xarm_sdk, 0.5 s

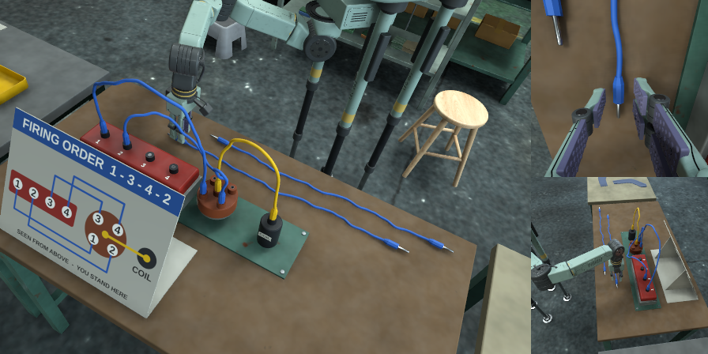R 751 219 909, 5 -5 -100, 76 65 0, 33. Base. Camera 940 1063 1742, -33 -56 -76, -92 36 13
arm.set_servo_cartesian([751.1, 219.0, 908.7, 179.8, 3.9, 130.8])
arm.set_gripper_position(230)
base.move(0.0, 0.0, 0.0)

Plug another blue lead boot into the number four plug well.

arm.set_servo_cartesian([751.6, 219.1, 880.5, 179.7, 3.9, 130.8])
base.move(-0.1, 0.0, 0.0)
